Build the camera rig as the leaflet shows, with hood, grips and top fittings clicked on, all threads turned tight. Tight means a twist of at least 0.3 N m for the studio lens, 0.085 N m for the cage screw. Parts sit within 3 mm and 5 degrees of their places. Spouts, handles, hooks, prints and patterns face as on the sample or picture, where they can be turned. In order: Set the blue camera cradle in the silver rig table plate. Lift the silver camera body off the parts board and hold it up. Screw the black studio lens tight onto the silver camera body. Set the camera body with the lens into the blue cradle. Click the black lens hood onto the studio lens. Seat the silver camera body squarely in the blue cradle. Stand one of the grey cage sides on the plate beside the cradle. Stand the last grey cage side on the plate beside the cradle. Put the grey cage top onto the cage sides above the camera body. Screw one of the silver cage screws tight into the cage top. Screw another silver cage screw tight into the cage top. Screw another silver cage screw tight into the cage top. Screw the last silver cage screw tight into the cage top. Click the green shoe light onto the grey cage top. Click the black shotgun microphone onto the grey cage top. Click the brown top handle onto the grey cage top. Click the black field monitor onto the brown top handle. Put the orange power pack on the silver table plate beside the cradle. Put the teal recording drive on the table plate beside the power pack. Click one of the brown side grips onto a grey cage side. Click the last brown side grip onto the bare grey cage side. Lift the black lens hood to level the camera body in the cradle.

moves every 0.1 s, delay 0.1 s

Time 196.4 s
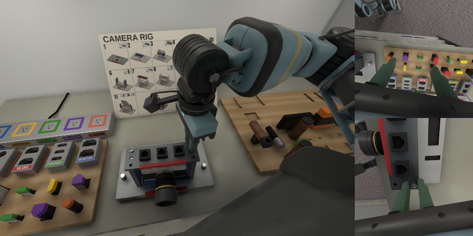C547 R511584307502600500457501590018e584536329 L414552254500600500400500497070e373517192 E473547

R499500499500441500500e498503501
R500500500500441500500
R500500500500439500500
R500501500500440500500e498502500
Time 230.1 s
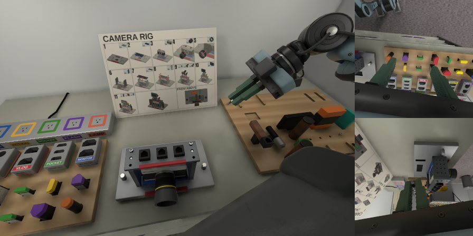C547 R536568332434574490537521409009e637538290 L414552254500600500400500497070e373516192 E473547

R456488492515471503500e455540546
R460486488515471502500e453525541
R464484485516471501500
R468484482516471500500e456504531
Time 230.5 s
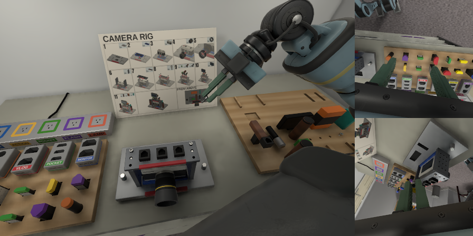C547 R518563327438575478570540440009e618557310 L414552254500600500400500497070e373516192 E473547

R471485480515471500500e457497527
R473485476515470500500
R474487473515470499500
R475489472514471498500
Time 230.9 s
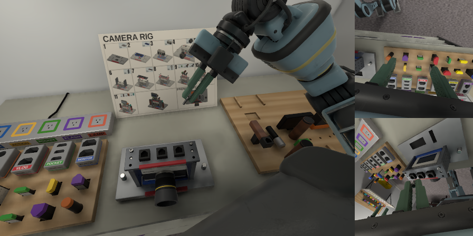C547 R506556318450582471586549487009e598557323 L414552254500600500400500497070e373516192 E473547

R475491472514471498500
R476494472514470498500e458478512
R476496472515470497500e464469509
R477499473515471497500e466466506
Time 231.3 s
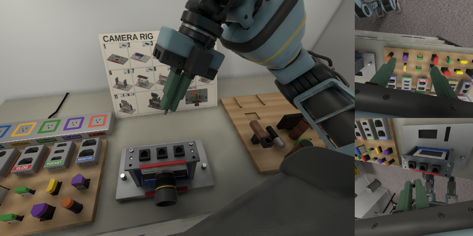C547 R495553306466589471583543536009e578551329 L414552254500600500400500497070e373516192 E473547

R478501474514471497500e466468503
R478504476513470496500e464470500
R478506479514470495500e463469497
R479511484514470494500e465469495
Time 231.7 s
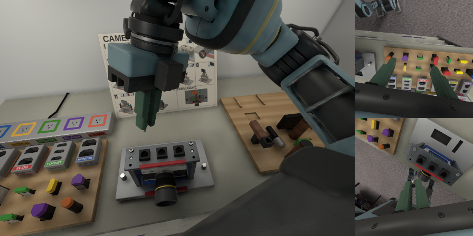C547 R486554296484596479559527576009e563537331 L414552254500600500400500497070e373517192 E473547

R480516489513471494500e466475492
R481524493513473495500e470483492
R483530497512476495500e474491493
R488535499508483496500e483503497
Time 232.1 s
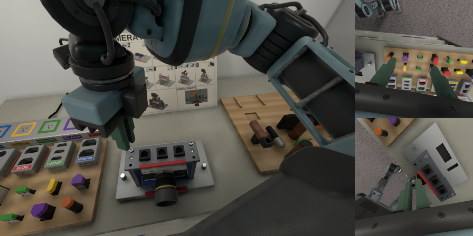C547 R478562291499600495524505597009e548526328 L414552254500600500400500497070e373516192 E473547

R493536499504491498500
R497531500502496500500
R499523500
R500511500
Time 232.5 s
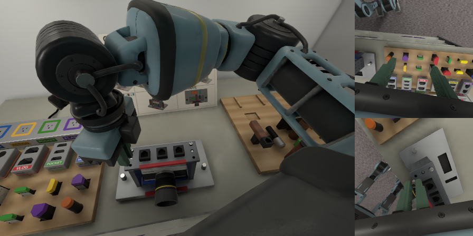C547 R475576291502600501510499599009e542530327 L414552254500600500400500497070e373516192 E473547

hold
R500500500
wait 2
R500501502499500500500
R499502504
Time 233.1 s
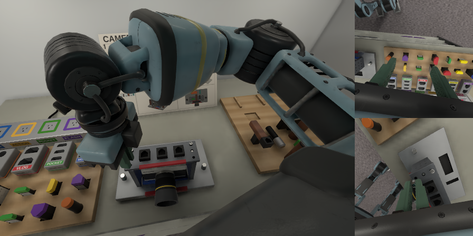C547 R475578291502600501511499599009e542531327 L414552254500600500400500497070e373516192 E473547

R499503504
R499503502
R500504500
R500504500
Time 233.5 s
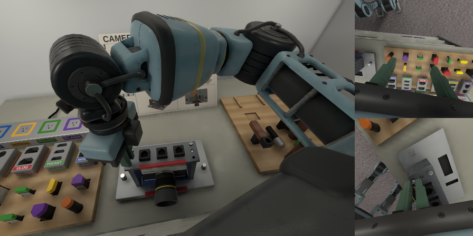C547 R475579293502600500511500599009e543532327 L414552254500600500400500497070e373516192 E473547

R500504500
R500504500
R501505500
R500505500
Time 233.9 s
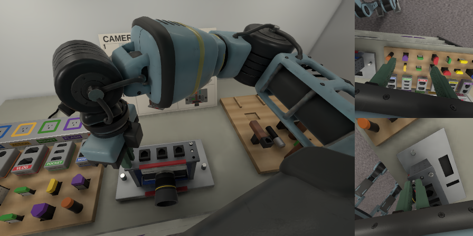C547 R475581293502600500511500599009e543533327 L414552254500600500400500497070e373516192 E473547

R500504500
R500504500
R500504500
R500504500
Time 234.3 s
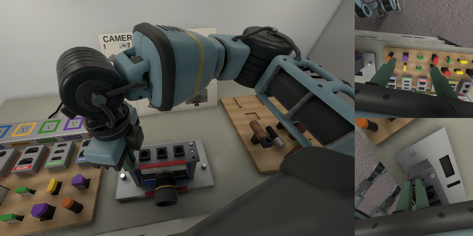C547 R475583293502600500510500599009e543534328 L414552254500600500400500497070e373516192 E473547

R500500500
hold
hold
hold
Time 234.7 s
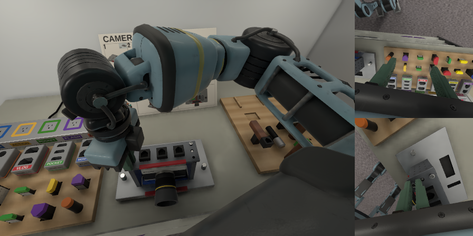C547 R475583292502600500511500599009e543535328 L414552254500600500400500497070e373516192 E473547

hold
hold
R500500501499519500500
R500500501499538500500
R500500500500551500500
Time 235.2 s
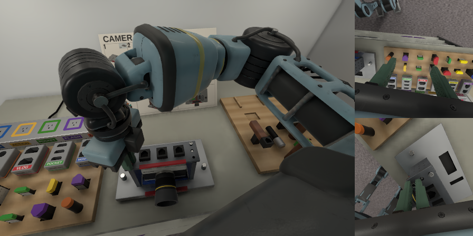C547 R475583293501600499529500596009e543535328 L414552254500600500400500497070e373516192 E473547

R500500500500557499500
R500500500499559499500
R500500500499559499500
R500501500500560499500e500492499
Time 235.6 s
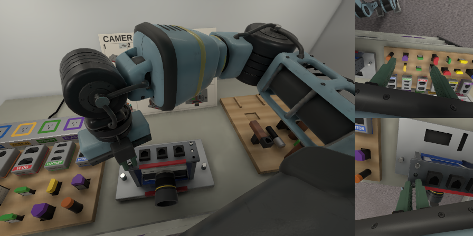C547 R475583293501600500590500543009e544533328 L414552254500600500400500497070e373516192 E473547

R500501500500559499500
R500500500500553499500
R500501501499542500500
R500501500500508500500
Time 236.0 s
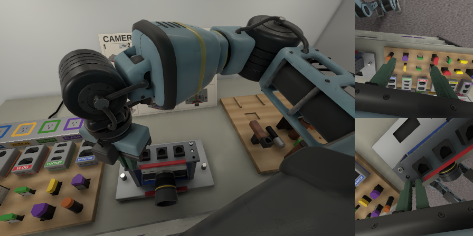C547 R475583293501600501593500464009e544530327 L414552254500600500400500497070e373516192 E473547

R500501501500473500510
R500501501500451500509e501503501
R500500500500443501500
R500499499501441501500
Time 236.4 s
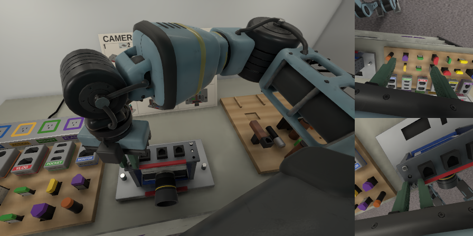C547 R475583293501600500600499505018e544530327 L414552254500600500400500497070e373516192 E473547

R500500500501440501500
R500501500501440501500
R500500500500440501500
R500500500501440500500e499502500
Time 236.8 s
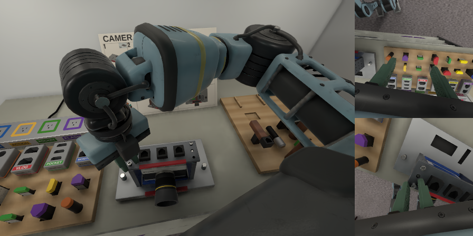C547 R475583293501600500568500573018e543534328 L414552254500600500400500497070e373516192 E473547

R500500501501440501500
R500500500500440501500
R501501500500440500500
R500500500501441501500
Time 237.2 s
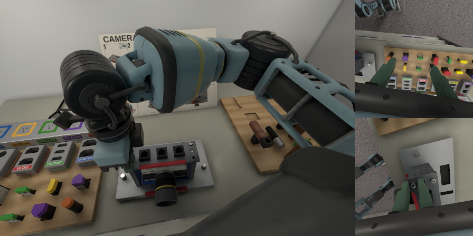C547 R475584293501600500474501597018e543536328 L414552254500600500400500497070e373517192 E473547

R500500500501440501500
R500500500500440501500e500501500
R500500500500440501500
R500500501501440501500
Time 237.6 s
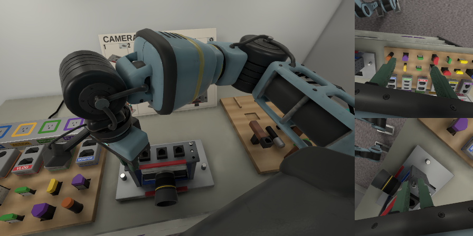C547 R475584293501600500409501541018e542538328 L414552254500600500400500497070e373517192 E473547

R500500500501440501500
R500500500500440500500
R500500500500441500500
R500500500500441501500
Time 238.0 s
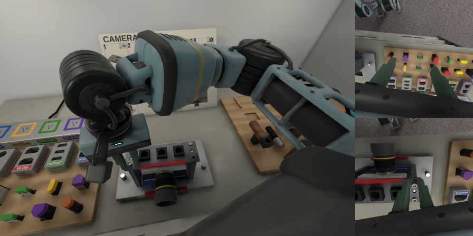C547 R475584293502600500411501455018e542540328 L414552254500600500400500497070e373517192 E473547

R500500500501441501500e500500500
R500500500501445501500
R500500500500453500500
R500501500500472500500
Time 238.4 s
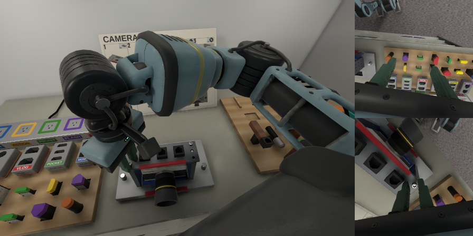C547 R475584293501600501473501404018e542541328 L414552254500600500400500497070e373517192 E473547

R500500500500490500500
R500500500
hold
R500500500500503500483
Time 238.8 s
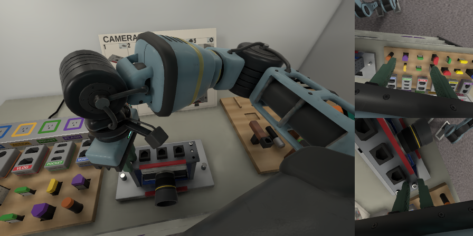C547 R475584293501600500489501401018e542541328 L414552254500600500400500497070e373517192 E473547

R500500500500519500500
R499500499500537500500e500492500
R499500500501550500500e502481500
R499499500500557499500
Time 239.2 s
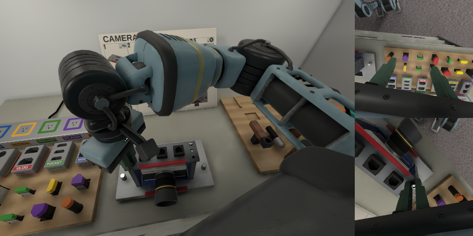C547 R475583292501600501454501411008e542540328 L414552254500600500400500497070e373516192 E473547

R499499500500560499500e502489500
R499500500500560500500
R499500500500559500500
R499500500500560500500
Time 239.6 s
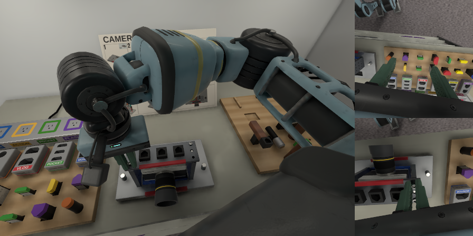C547 R475584293502600501405502469008e542535328 L414552254500600500400500497070e373517192 E473547

R499499500500560500500e502492500
R499499500500560500500
R500499500500560500500
R500499500500560500500
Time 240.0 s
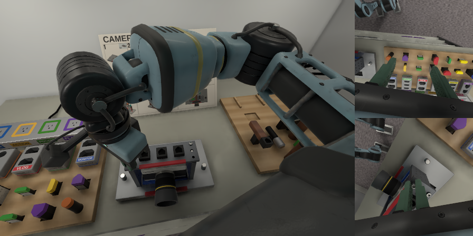C547 R475584293502600501415501553008e542532327 L414552254500600500400500497070e373517192 E473547

R500499500500559500500
R500499500500560500500e501490499
R500499499500560500500
R500499499499560500500
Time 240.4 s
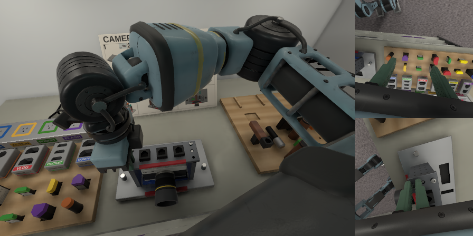C547 R475584293502600502500498600008e543530327 L414552254500600500400500497070e373517192 E473547

R499499500499560500500
R499499500500560500500
R499499499500560500500e501488498
R499499499500560500500
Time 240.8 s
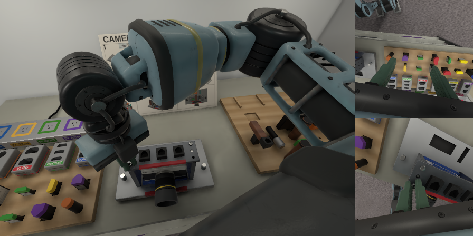C547 R475584293502600501570498571008e543527327 L414552254500600500400500497070e373517192 E473547

R499499499499560500500
R499499499500558501500
R499499499500554501500
R499499499499543500500
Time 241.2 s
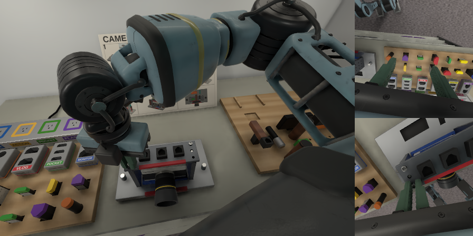C547 R475584293502600502598499481008e543523326 L414552254500600500400500497070e373517192 E473547

R498499499499509500500
R498499499500473501510
R499499499500451501509e499506501
R500500499500442500500
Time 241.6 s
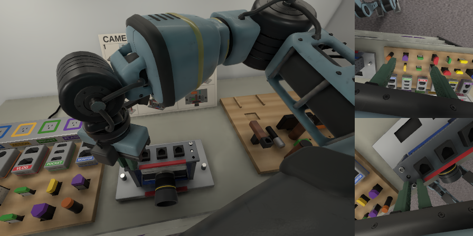C547 R474584293501600501599499483018e543522326 L414552254500600500400500497070e373517192 E473547

R500501500500440500500
R500500501500440501500
R500500501500440501500e500506501
R501500500500440500500
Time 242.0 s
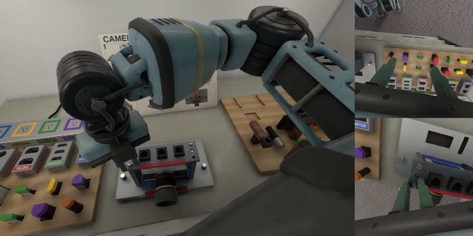C547 R474584293501600501582498557017e543526327 L414552254500600500400500497070e373517192 E473547

R501500500501440500500
R500500500501439500500
R500500500500440500500
R500500500500440500500e500506501
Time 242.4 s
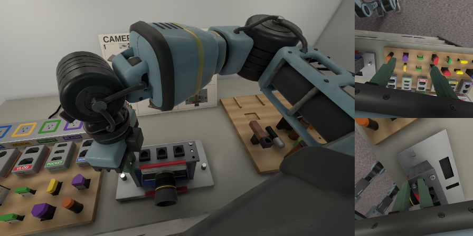C547 R475584293502600502496498600017e543529327 L414552254500600500400500497070e373517192 E473547

R500500500500440501500
R500500500500440501500
R500500501500440500500e499503500
R500500501500440500500
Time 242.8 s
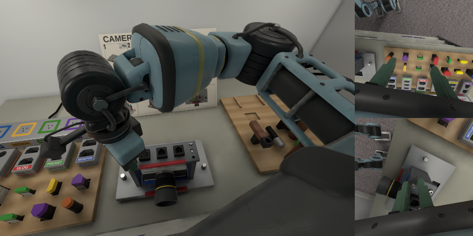C547 R475584293501600501420500560017e543533328 L414552254500600500400500497070e373517192 E473547

R500500500500440500500
R500500500501440500500
R500500500501440500500
R500500499500441500500e499503500
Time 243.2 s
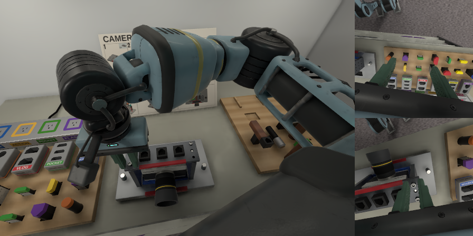C547 R475583293502600502403502475017e542535328 L414552254500600500400500497070e373517192 E473547

R500500500500440500500
R500500500500441500500
R500500500500446500500
R500500500500454500500
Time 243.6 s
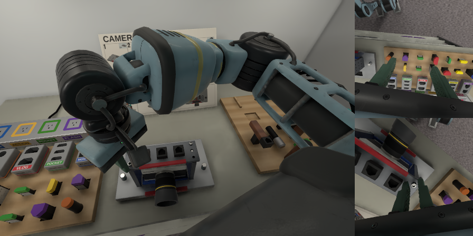C547 R475583292502600501457502410017e542537328 L414552254500600500400500497070e373516192 E473547

R500500500500472500500
R500500500500489500500
hold
hold
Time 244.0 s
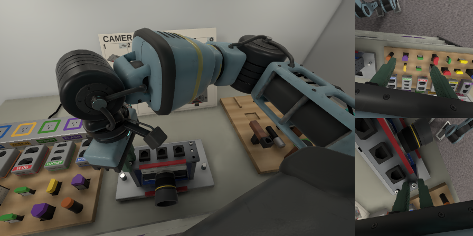C547 R475583293502600501490501400017e542538328 L414552254500600500400500497070e373516192 E473547

R500500500500520500483e501495500
R500500500500540500500
R500500500500551500500
R500500500500556500500
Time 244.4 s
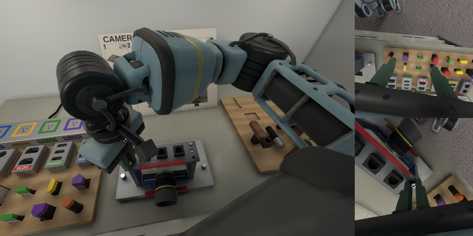C547 R474584293502600501462502407009e542537328 L414552254500600500400500497070e373517192 E473547

R500500500500559500500
R500500500500560500500e502491500
R500500500500561500500
R500500499500560500500
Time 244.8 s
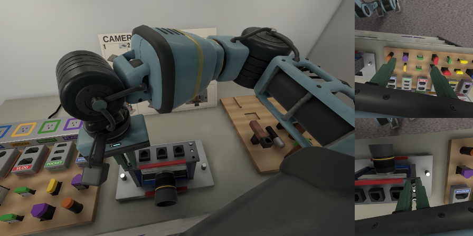C547 R475583293502600502402502479009e542534328 L414552254500600500400500497070e373516192 E473547

R499500499499560500500
R499500499499560500500
R499500500500560500500
R499500499500560500500e500493499
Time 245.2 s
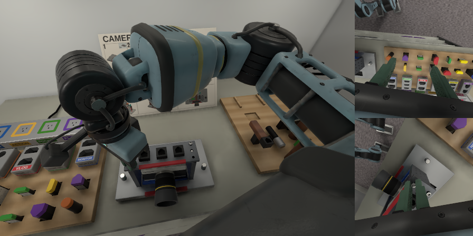C547 R475583293502600501422501562009e542532327 L414552254500600500400500497070e373516192 E473547

R499500499500560500500
R499500500500560500500
R499500500500560500500
R498500500500560501500e501492500
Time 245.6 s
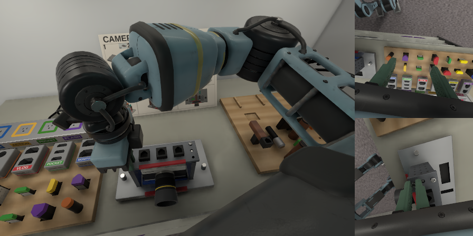C547 R475584293502600501500499600009e542530327 L414552254500600500400500497070e373517192 E473547

R498500500500560501500
R499500500500560500500
R498500500500560500500e500490498
R498500500500560500500
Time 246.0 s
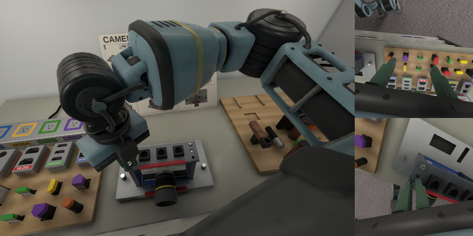C547 R475584293502600501577497564009e543527327 L414553254500600500400500497070e373517192 E473547

R499500500500560500500
R499500500500560501500
R499500500500555500500
R499500500500543500500
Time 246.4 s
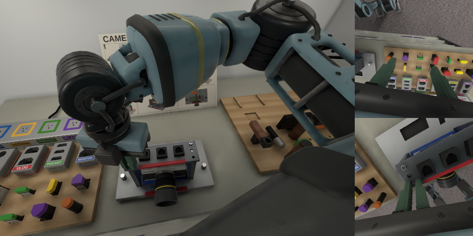C547 R475584293502600502600498491009e543523326 L414552254500600500400500497070e373516192 E473547

R499500500500509500500e500496499
R499500500500473501510
R499500500500451501508
R500500500500443500500
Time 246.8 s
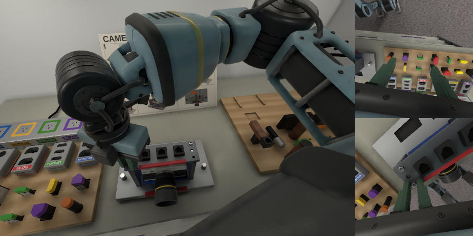C547 R475584293502600501597499475014e543522326 L414552254500600500400500497070e373516192 E473547

R500500500500440500500e500508502
R500500500500440500500
R500500501500440500500
R500500501500440500500
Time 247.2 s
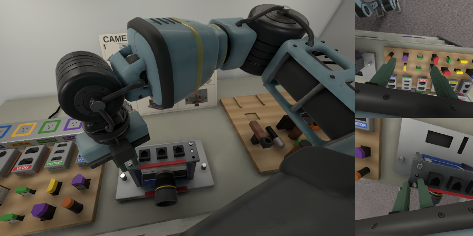C547 R474584293502600501575498566017e543526326 L414552254500600500400500497070e373517192 E473547

R500500500500440500500e500506502
R501500500500440501500
R500500500500441501500
R500500500500440500500
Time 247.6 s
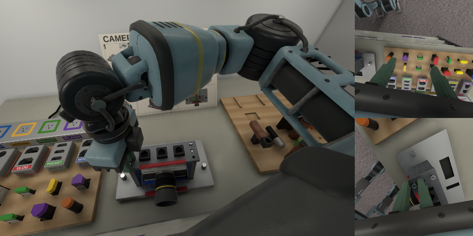C547 R475584293502600501496499600017e543529327 L414552254500600500400500497070e373517192 E473547

R500500500500440500500e498505500
R500500500500440500500
R500500500500440500500
R500500500500440500500e499503500
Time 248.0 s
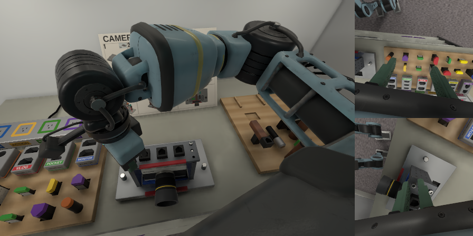C547 R475583292502600501420501560017e542532327 L414552254500600500400500497070e373516192 E473547

R500500501500440500500
R500500500500440501500
R500500500500439500500
R501500500500440500500
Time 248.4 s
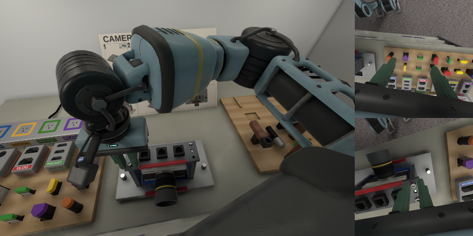C547 R475584293502600501403502475017e542534328 L414552254500600500400500497070e373516192 E473547

R500500500500440500500e499504500
R500500500500441500500
R500500500500445500500
R500500500500453500500
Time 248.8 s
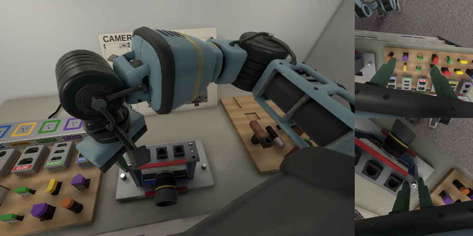C547 R475583293502600501457502410017e542537328 L414552254500600500400500497070e373516192 E473547

R500500500500472500500
R500500500
hold
hold
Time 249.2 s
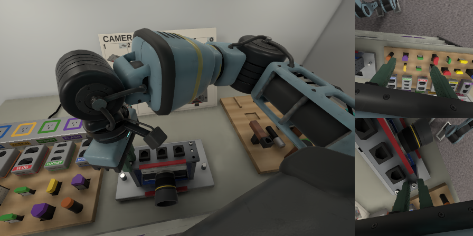C547 R475583293502600501490502401017e542538328 L414552254500600500400500497070e373516192 E473547

R500500500500519500483e501495500
R500500500500539500500
R500500500500552500500
R500500500500557500500
